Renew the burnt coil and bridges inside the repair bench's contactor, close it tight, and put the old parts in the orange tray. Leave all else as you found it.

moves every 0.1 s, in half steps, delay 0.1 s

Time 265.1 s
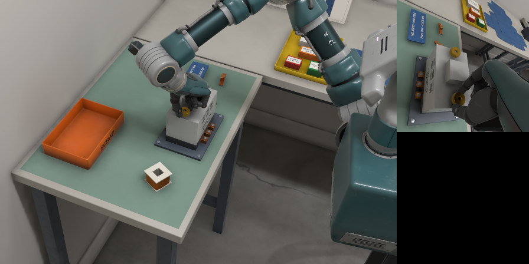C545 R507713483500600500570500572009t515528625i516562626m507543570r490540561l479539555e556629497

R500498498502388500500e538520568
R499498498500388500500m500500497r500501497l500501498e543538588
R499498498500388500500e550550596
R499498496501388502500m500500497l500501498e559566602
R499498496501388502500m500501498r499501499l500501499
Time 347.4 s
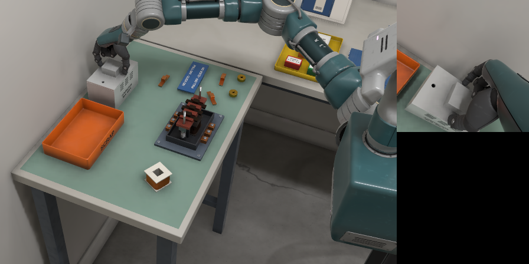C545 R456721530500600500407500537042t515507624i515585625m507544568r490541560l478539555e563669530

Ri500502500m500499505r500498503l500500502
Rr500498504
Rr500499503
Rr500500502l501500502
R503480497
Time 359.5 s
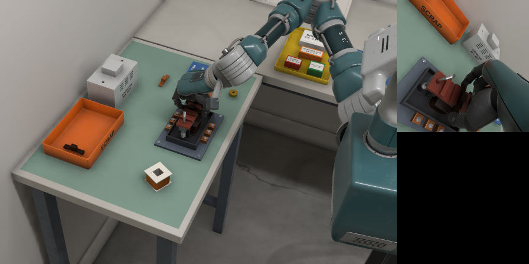C545 R512723495508598519407500536033t515513624i515578625m507544567r491540559l479539554e586665539

R502496499t500514499m500500497l500501498
R503484497r499501499
R503462497
R493448496m500501499r499501499l500501499
R475444492
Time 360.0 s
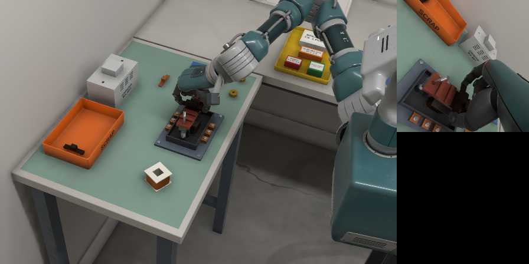C545 R512718495507598519407500536033t515513624i515578625m507544564r490541557l479541552e587664539

R450452484e464464477
R421468476r500501499e438462465
R402484471e424472458
R396498472e420484455
R398508472e421494453
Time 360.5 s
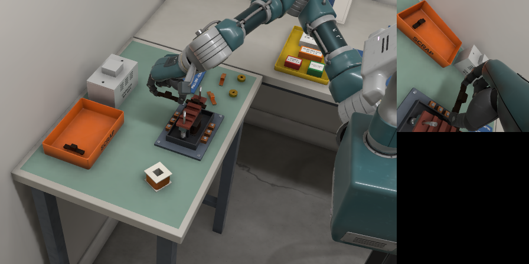C545 R493710491508598519407501536033t515513624i515578625m507545563r490542556l478542551e574655532

R398514472e419502449
R398522472e422510447
R398528472e423516443
R402534473
R403540474
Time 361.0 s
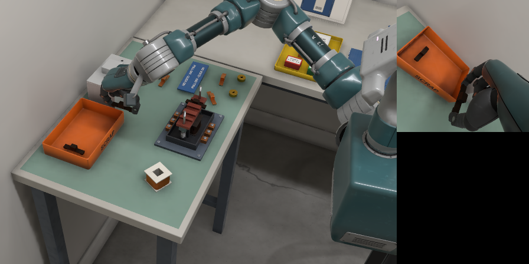C545 R466716484508598519407501536033t515513624i515578625m507545563r490543556l478542551e553656518

R407550476500502502500
R415562478
R428570481e448550443
R452572487e461546456
R473564492e475542474
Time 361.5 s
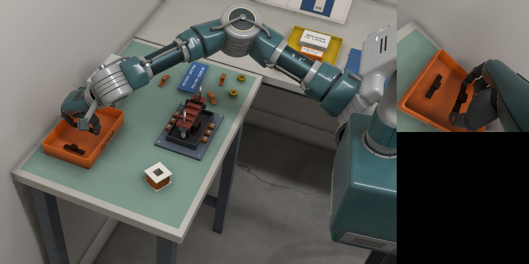C545 R443731479509598519407501537033t515513624i515578625m507545563r490543556l478542551e536666502

R490548498e486532489
R498530500e493518494
R502514499
hold
hold
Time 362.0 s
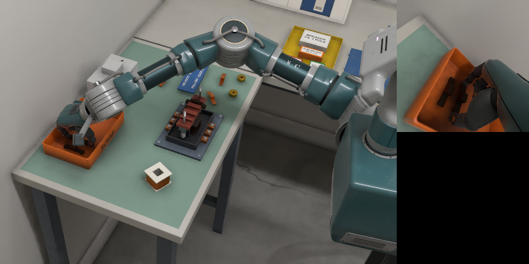C545 R441740478508598519407500537033t514514624i515578625m507545563r490543556l478542551e533672499

R500500498
hold
hold
hold
R502498499
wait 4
R500500498t501508499i501492499
R502502499t500501500i500499500
R503504497t500499500i500501500
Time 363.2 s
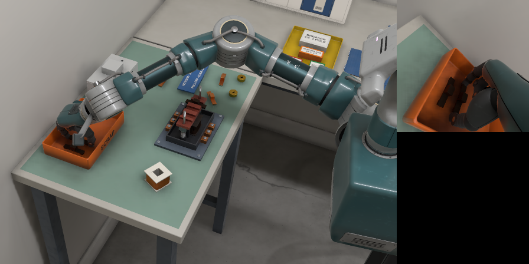C545 R441740478508598519407500537033t514513624i515578625m507545563r490543556l478542551e533672499

Rt500499500i500502500
Rt500498500i500502500
Rt500497500i500502500
Rt501491500i500508500m500499504r500498502l500499501
Rt501490500i500509500m500500506r500498506l501498505
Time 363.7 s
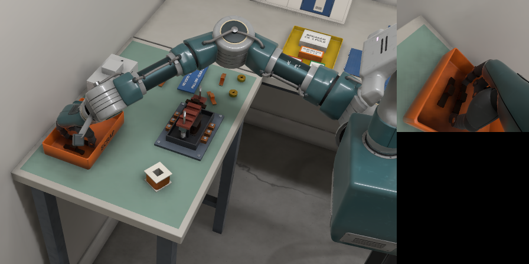C545 R441740478508598519407500537037t514511624i515581625m507545563r490543556l478542551e533672499

Rt502491500i500509500m500500506r500500505l500499504
Ri500505500m500500506r500500503l500499503
Rt501499500i500502500m500499506r500499506l501499505
Rt501505500i500496500m500499504r500499505l501499504
R502490499t501511500i501489500m500500499r500500501l501500501
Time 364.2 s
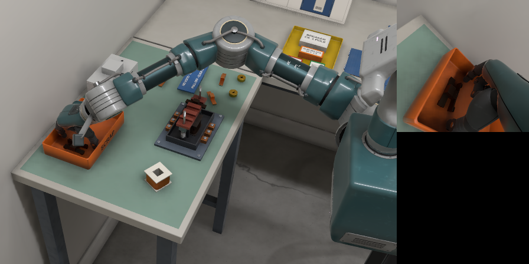C545 R441740478508598519407500537051t514502624i515592626m507544572r490540562l478539556e533672499

R504468499t501515500i501485500m500500497r500500497l501500497
R514442503t500499500i500501500m500500501r500500501l500500501
R537426509r500500502l500500502
R562426516r500500502l500500502e543450547
R581438523r500500501l500500501e554452558
